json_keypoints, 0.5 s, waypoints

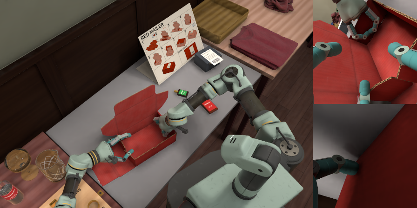R 525 -70 21, 42 2 -91, -5 100 1, 5, tips 0 -17 131, 4 4 130, -8 5 129. L 498 141 109, 8 -96 -26, -86 6 -51, 75, tips 0 45 147, 39 -23 147, -40 -23 147. Base. Camera -65 337 1185, 50 -32 -81, -54 -84 0
{"right": {"points": [474.0, -72.8, 129.2, 525.4, -82.6, 20.5, 524.3, -57.2, 20.6], "thumb": [0.0, -17.1, 130.8], "index": [3.8, 4.2, 129.7], "middle": [-8.1, 4.5, 129.2]}, "left": {"points": [488.0, 256.6, 139.7, 456.7, 144.1, 84.7, 538.4, 138.0, 132.9], "thumb": [0.0, 45.3, 146.8], "index": [39.3, -22.6, 146.8], "middle": [-39.7, -23.1, 146.6]}, "base": [0.0, 0.0, 0.000]}

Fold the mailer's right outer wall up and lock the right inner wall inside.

{"right": {"points": [475.2, -72.1, 107.1, 525.5, -79.3, -2.0, 524.6, -59.3, -1.9], "thumb": [0.0, -7.4, 126.1], "index": [-6.0, -3.8, 121.7], "middle": [0.8, -0.2, 122.6]}, "left": {"points": [488.3, 256.2, 130.0, 449.6, 144.4, 72.4, 544.2, 137.2, 124.5], "thumb": [0.0, 48.9, 147.3], "index": [39.6, -22.9, 147.1], "middle": [-58.8, -14.7, 145.6]}, "base": [0.0, 0.2, 0.001]}
